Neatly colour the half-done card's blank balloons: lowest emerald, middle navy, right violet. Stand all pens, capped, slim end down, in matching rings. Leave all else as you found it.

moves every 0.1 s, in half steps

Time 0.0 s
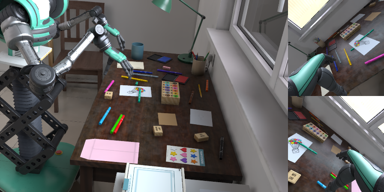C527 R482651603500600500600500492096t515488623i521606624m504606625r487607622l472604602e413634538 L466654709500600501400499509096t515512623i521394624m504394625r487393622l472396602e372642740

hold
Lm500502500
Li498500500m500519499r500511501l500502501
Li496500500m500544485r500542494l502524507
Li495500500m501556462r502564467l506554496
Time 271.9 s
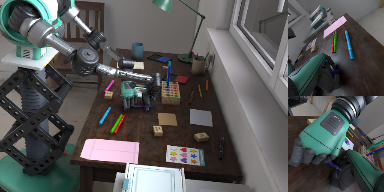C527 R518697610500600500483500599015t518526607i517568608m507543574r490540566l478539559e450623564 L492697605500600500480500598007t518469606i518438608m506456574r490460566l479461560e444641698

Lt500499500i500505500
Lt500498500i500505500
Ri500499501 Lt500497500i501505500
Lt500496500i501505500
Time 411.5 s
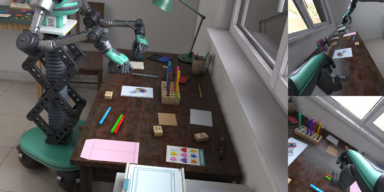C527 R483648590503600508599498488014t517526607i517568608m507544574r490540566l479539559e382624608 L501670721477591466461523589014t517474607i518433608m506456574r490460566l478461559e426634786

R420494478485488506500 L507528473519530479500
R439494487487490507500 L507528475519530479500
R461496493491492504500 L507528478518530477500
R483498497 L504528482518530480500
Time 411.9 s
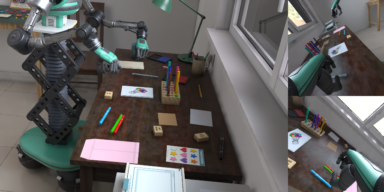C527 R472646588501600500600499495014t517526607i517568608m507544574r490540566l479539559e371622610 L502676716486597482484516597014t517474607i518433608m506456574r490460566l478461559e433632782

L503528483518530480500
L502528486518530480500
R500500500 L501528492516528481500
L499526496516526484500
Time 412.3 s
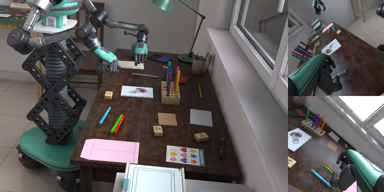C527 R472646587500600500600500495014t517526607i517568608m507544574r490540566l479539559e371622610 L503682714496600496506504600014t517474607i518433608m506456574r490460566l478461559e438630780

L498524497512518489500
L499522498505510494500
L500518500
hold
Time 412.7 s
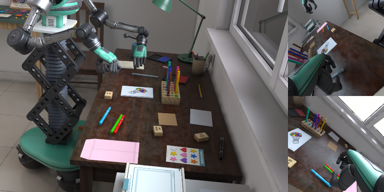C527 R472646587500600500600500495014t517526607i517568608m507544574r490540566l479539559e371622610 L503686714500600500513500599014t517474607i518433608m506456574r490460566l478461559e439630778

hold
hold
L498508494500498500500
L496518488
L494528485500498500500
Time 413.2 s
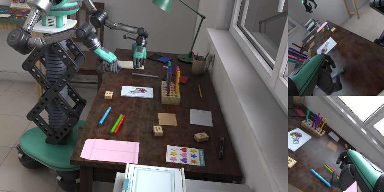C527 R472646587500600500600500495014t517526607i517568608m507544574r490540566l479539559e371622610 L503688713500600500512500599014t517474607i518433608m506456574r490460566l478461559e439630777

L496532488500498500500
L499532491
L499528496
L500520497
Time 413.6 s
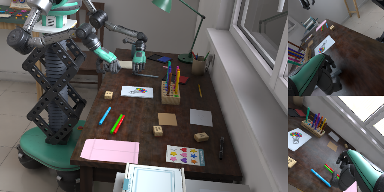C527 R472646587500600500600500495014t517526607i517568608m507544574r490540566l479539559e371622610 L502694711500600500511500599014t517474607i518433608m506456574r490460566l478461559e438630774

L500514500
L500508500
hold
hold
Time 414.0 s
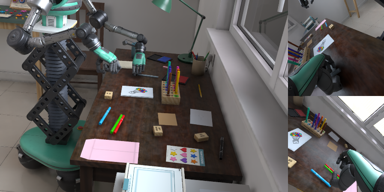C527 R472646587500600500600500495014t517526607i517568608m507544574r490540566l479539559e371622610 L502697711500600500511500599014t517474607i518433608m506456574r490460566l478461559e438631774

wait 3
L500502500
hold
L500502500
L500502500
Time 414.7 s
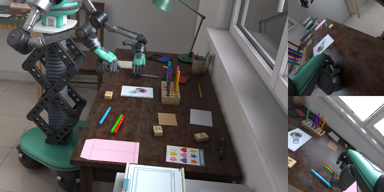C527 R472646587500600500600500495014t517526607i517568608m507544574r490540566l479539559e371622610 L502697711500600500511500599014t517474607i518433608m506456574r490460566l478461559e438631774

hold
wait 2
L500498500
L500496500t501497500i500503500
Lt501495500i500505500
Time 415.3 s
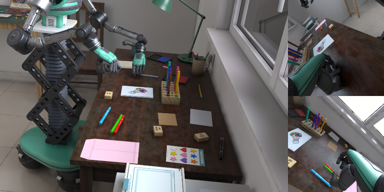C527 R472646587500600500600500495014t517526607i517568608m507544574r490540566l479539559e371622610 L502697711500600500511500599014t517474607i518433608m506456574r490460566l478461559e438631774

Li500505500
Li500505500
Lt500498500i501505500
Li501505500
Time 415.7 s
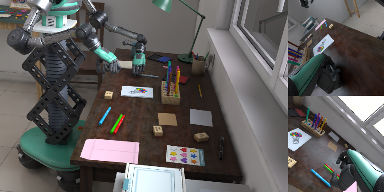C527 R472646587500600500600500495014t517526607i517568608m507544574r490540566l479539559e371622610 L502697711500600500511500599005t518468607i518440608m506456574r490460566l478461559e438631774

Lt500498500i501505500
Lt500497500i501505500
Lt500499500i500501500
Lt500501499r500500499l501500500
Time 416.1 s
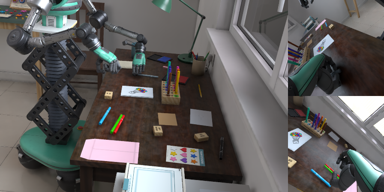C527 R472646587500600500600500495014t517526607i517568608m507544574r490540566l479539559e371622610 L502697711500600500511500599002t518467607i519443609m506456574r490460566l478461559e438631774

Lm500500499l501500499
Li500500499
Lt500498499i500502499r500500499
Lt500498500m500500499
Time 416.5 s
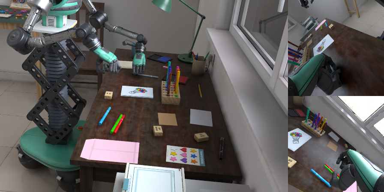C527 R472646587500600500600500495014t517526607i517568608m507544574r490540566l479539559e371622610 L502697711500600500511500599003t518468606i519443608m507456573r490460565l479461558e438631774

hold
hold
hold
L500480500499500496500
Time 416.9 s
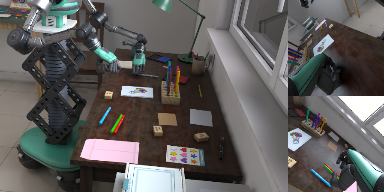C527 R472646587500600500600500495014t517526607i517568608m507544574r490540566l479539559e371622610 L502697711500600500511500599002t518467607i518443608m507456572r490460565l479461558e438631774

L503456500497498490500
L509434499498498484500
L518422497497500482500
L528420495497500482500
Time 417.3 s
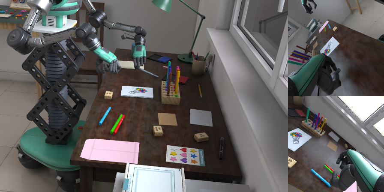C527 R472646587500600500600500495014t517526607i517568608m507544574r490540566l479539559e371622610 L505683711512599499510500599002t518467607i518443608m507456572r490460565l479461558e437631778

L537422496497500482500
L538424495498500484500
L537424496500500483500
L522422499499500481500
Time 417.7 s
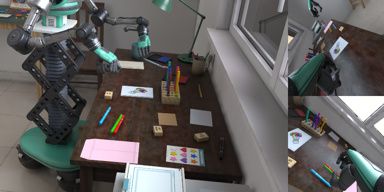C527 R472646587500600500600500495014t517526607i517568608m507544574r490540566l479539559e371622610 L514667710524597498510499600002t518467607i518443608m507456572r490460565l479461558e440628780

L507418500496500481500
L497430500497500485500
L497450500499500488500
L500474500
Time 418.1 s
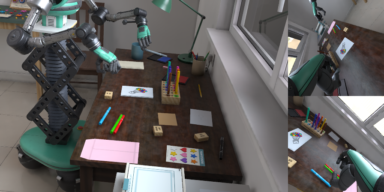C527 R472646587500600500600500495014t517526607i517568608m507544574r490540566l479539559e371622610 L514654710534594497510500600002t518467607i518443608m507456572r490460565l479461558e440627783

hold
hold
hold
hold
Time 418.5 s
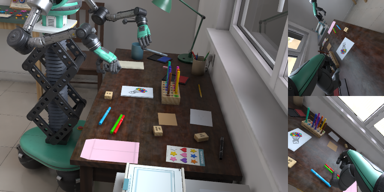C527 R472646587500600500600500495014t517526607i517568608m507544574r490540566l479539559e371622610 L514654710534594497510500600002t518467607i518443608m507456572r490460565l479461558e440627784

hold
L499496498498500487500
L497494500496500473500
L496494501496502466500
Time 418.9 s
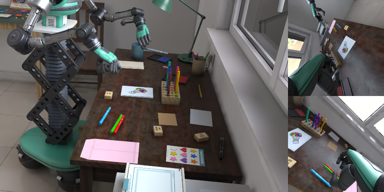C527 R472646587500600500600500495014t517526607i517568608m507544574r490540566l479539559e371622610 L514653710542591496510500600002t518467607i518443608m507456572r490460565l479461558e438628785

L496494501496502466500
L497494500496500466500
L499494498496500466500
L499494498496500466500e458514513
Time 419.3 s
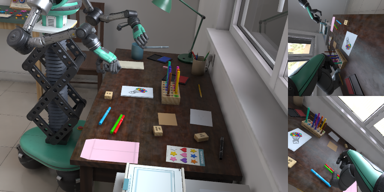C527 R472646587500600500600500495014t517526607i517568608m507544574r490540566l479539559e371622610 L515652710562578494510500600002t518467607i518443608m507456572r490460565l479461558e430631790

L498494501496500466500
L498494501496500466500
L497494500495502469500
L497496500498502480500
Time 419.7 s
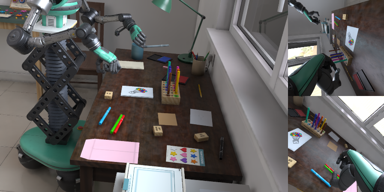C527 R472646587500600500600500495014t517526607i517568608m507544574r490540566l479539559e371622610 L515650710579560492510500599001t518467606i519444608m507456572r490460565l479461558e422633792

L500498500499500491500
hold
Lt500498500i500502500m500500502r500500501l500500501
Lt500495500i501504500
